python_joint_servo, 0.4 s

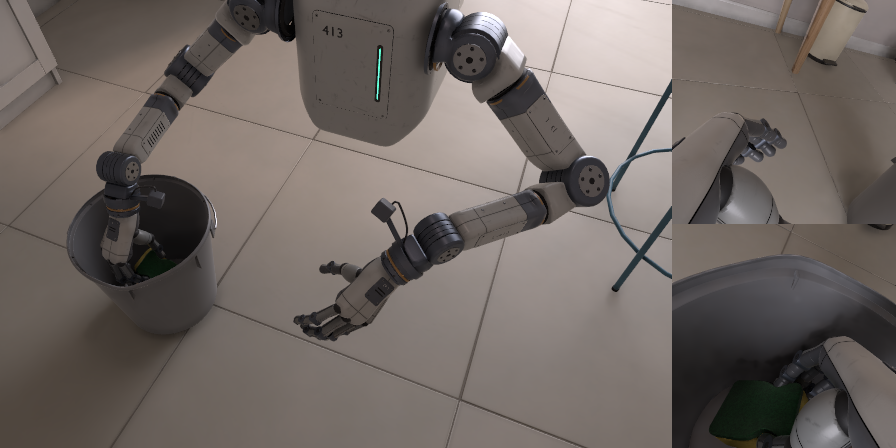R joints -8 45 -1 93 50 -58 14, 377 -333 175, -19 22 -96, 97 -13 -22, 43, tips 15 14 125, 21 71 126, 4 73 126, -13 67 122, -28 67 109. L joints 8 51 -32 122 53 -38 65, 394 56 334, -5 -81 -59, -99 -3 13, 83, tips 15 3 124, 21 -96 125, 4 -96 125, -12 -97 122, -28 -97 106. Torso joints 17. Camera 796 273 1079, -58 -25 -78, -39 92 -1
right.servo_j([-0.142, 0.784, -0.016, 1.624, 0.869, -1.005, 0.238])
right.gripper.move(0.043)
right.move_thumb(0.015, 0.014, 0.125)
right.move_index(0.021, 0.071, 0.126)
right.move_middle(0.004, 0.073, 0.126)
right.move_ring(-0.013, 0.067, 0.122)
right.move_little(-0.028, 0.067, 0.109)
left.servo_j([0.132, 0.891, -0.554, 2.123, 0.924, -0.656, 1.136])
left.gripper.move(0.083)
left.move_thumb(0.015, 0.003, 0.124)
left.move_index(0.021, -0.096, 0.125)
left.move_middle(0.004, -0.096, 0.125)
left.move_ring(-0.012, -0.097, 0.122)
left.move_little(-0.028, -0.097, 0.106)
torso.move(0.017)

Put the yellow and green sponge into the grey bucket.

right.servo_j([-0.058, 0.660, -0.119, 1.331, 0.853, -0.811, 0.075])
right.gripper.move(0.028)
right.move_thumb(0.015, 0.021, 0.125)
right.move_index(0.021, 0.069, 0.125)
right.move_middle(0.004, 0.071, 0.125)
right.move_ring(-0.012, 0.065, 0.121)
left.servo_j([0.131, 0.891, -0.554, 2.122, 0.925, -0.654, 1.135])
left.move_thumb(0.015, 0.002, 0.124)
